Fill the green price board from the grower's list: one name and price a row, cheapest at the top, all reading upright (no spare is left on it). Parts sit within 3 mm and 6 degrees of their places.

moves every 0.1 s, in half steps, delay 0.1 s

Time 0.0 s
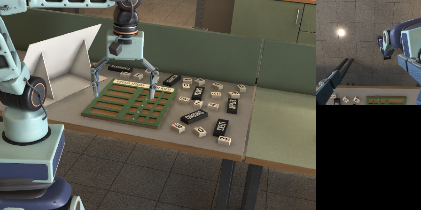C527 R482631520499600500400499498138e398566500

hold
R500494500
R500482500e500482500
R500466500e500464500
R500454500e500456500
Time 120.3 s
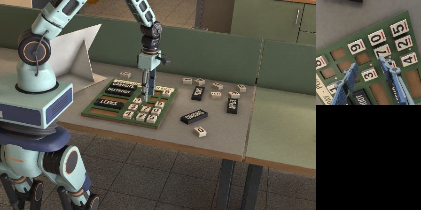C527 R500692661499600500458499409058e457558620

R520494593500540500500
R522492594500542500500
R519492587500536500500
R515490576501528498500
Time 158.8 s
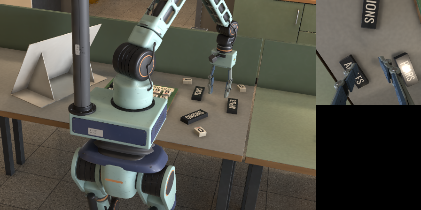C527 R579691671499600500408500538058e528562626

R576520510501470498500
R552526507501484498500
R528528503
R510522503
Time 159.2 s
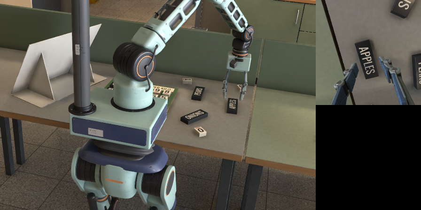C527 R593696673499600500402499518058e540572627

R502510501
R500502500
hold
hold
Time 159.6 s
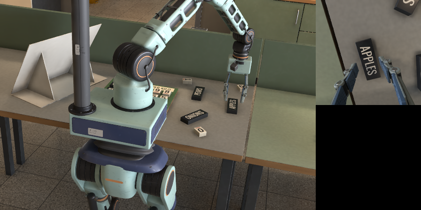C527 R594698673500600500402500518058e541574628

R498510499
R497522498
R498528499
R498526499
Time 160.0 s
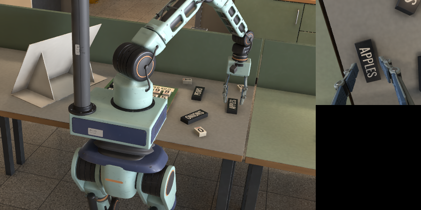C527 R593701673500600500402500518058e542575628

R500516500
R500508500500500500460
R500504500500500500460
R500502500500500500460
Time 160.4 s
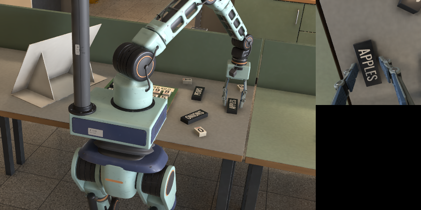C527 R593704673500600500402500518058e543577629

R500500500500500500460
R500500500500500500490
R500500500500500500490
R500498500500500500490
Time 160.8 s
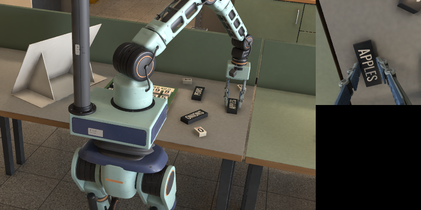C527 R593705673500600500402500518043e543578629

R500484500
R496470499
R479462502500502500500
R458464503500506500500
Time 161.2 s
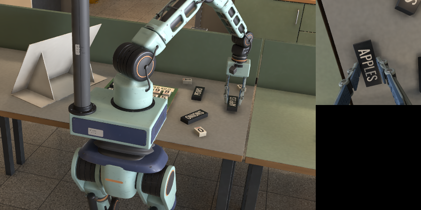C527 R593700672500600500402500518043e542575629

R429470504498516499500
R409478504498528499500
R399484504498538499500
R395488503497544500500
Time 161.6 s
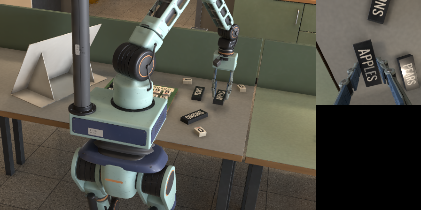C527 R579695673501600500405501530043e531566628

R395492503497546500500
R394494500497546500500
R394494498497546500500
R394494498497546500500
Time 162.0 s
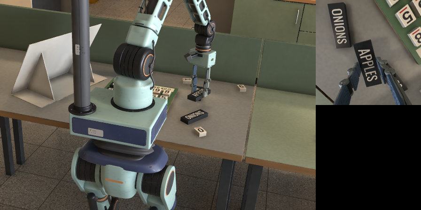C527 R553693673502600498423503564043e515559630

R392494496497546500500
R395496496497546500500
R396496494497544500500
R394496495496544502500
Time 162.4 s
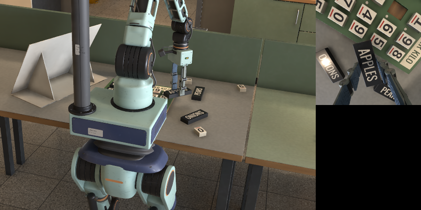C527 R530692672502600496450504587043e500554630

R392496496496544502500
R394496498499544502500
R394496498499542502500
R393496499498542503500
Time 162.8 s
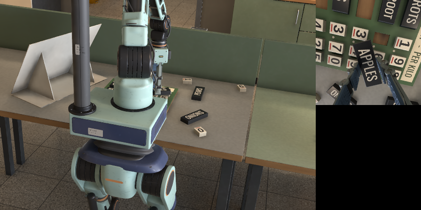C527 R509691672500600494477506597043e486551627

R396498502498542503500
R395498503498540503500
R393500502499536502500
R398504503499530502500
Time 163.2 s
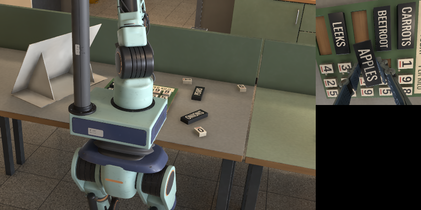C527 R483691672497600493512507599043e475551625

R415510503499520502500
R432516504500510503500
R459522501500504503500
R483522500
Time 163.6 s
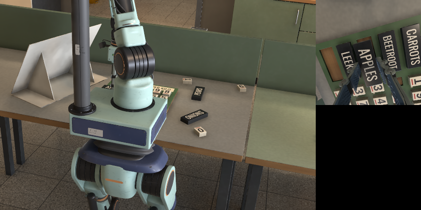C527 R465693672496600493525508597043e465553625

R494514501
hold
R500500500
hold
R500502500
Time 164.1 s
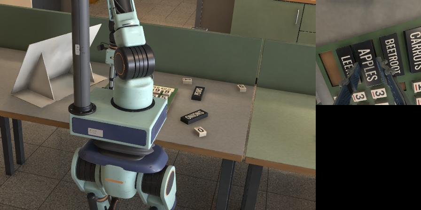C527 R464696672495600493525508597043e464554627

R502512501
R502522501500500497500
R502522501
R500514503
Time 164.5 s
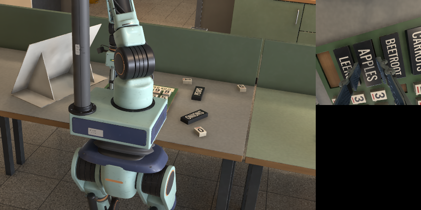C527 R464699672496600493525508596043e464556629

R502508501
R504504501501500498500
R503504500506500495500
R500506497510500493500
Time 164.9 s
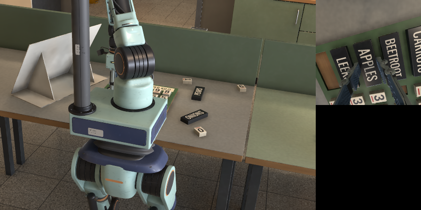C527 R465701673497600494525507597043e463557630

R498506496509500494500
R497506498505500496500
hold
hold
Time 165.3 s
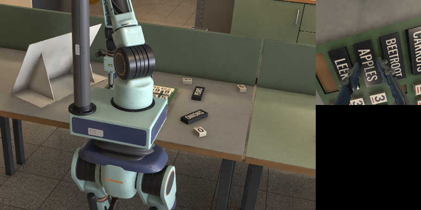C527 R464702672501600499525500597043e460557628

hold
R500502500500500500510
R500502500500500500506
hold
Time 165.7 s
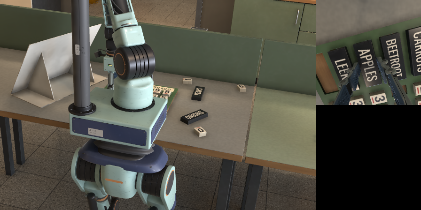C527 R464702672501600499525500597049e460557628

hold
R501498498
R501486498
R500470503500500500509
R501458518500496500500
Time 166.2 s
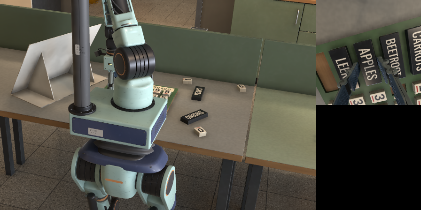C527 R464700672501600499525500597049e460556627

R504454538500488500500
R507458563500470500500
R510466580500454500500
R511476588500444500500
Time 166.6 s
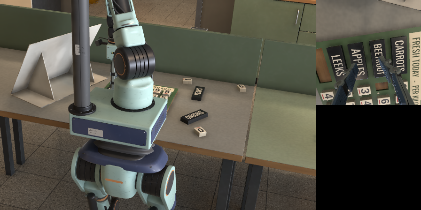C527 R465691683501600500509500600058e462554625

R514484591500440500500
R514490594500438500500
R513498592502438501500
R512504590502440501500
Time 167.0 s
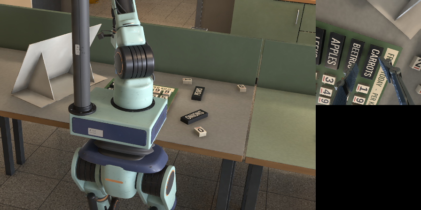C527 R468687703501600499463501593058e467560635

R512506590503440500500
R510508593503438500500
R507512590502438501500
R507516590502438501500
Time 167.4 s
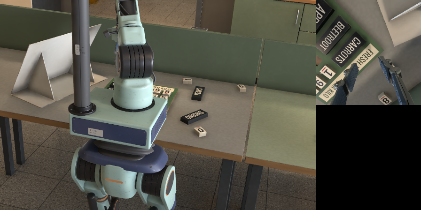C527 R471689723501600499425501567058e472571647

R505518589502442501500
R502522577502458501500
R503528562502474501500
R501532538503488500500
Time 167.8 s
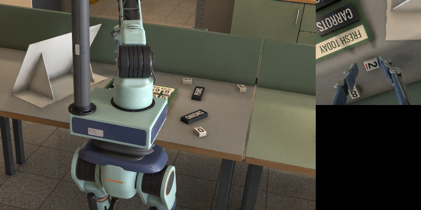C527 R472693739500600499407501536058e477589659

R500528517
R498516506
hold
R500500500502500501500
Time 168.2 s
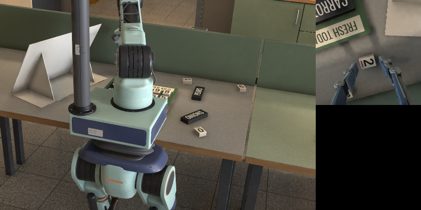C527 R472698745500600499405501531058e478597663

hold
hold
R504512501
R509524502
